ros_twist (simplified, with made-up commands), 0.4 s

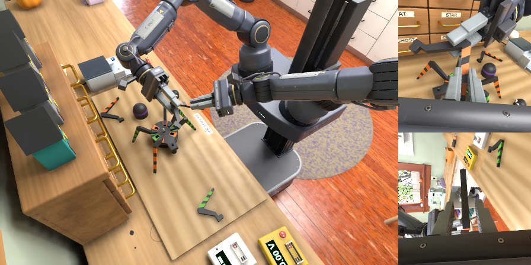R 560 17 226, -22 91 -35, 31 -27 -91, 32. L 496 30 213, 81 -50 -31, -49 -86 10, 9. Base. Camera 769 497 821, -31 -49 -82, -85 53 0

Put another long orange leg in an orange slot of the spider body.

right_twist: {linear: {x: -0.001, y: 0.003, z: -0.002}, angular: {x: 0.00, y: 0.00, z: 0.00}}
right_gripper: {position: 0.000}
left_twist: {linear: {x: 0.000, y: 0.000, z: 0.000}, angular: {x: 0.00, y: 0.00, z: 0.00}}
left_gripper: {position: 0.000}
cmd_vel: {linear: {x: 0.000, y: 0.000}, angular: {z: 0.000}}
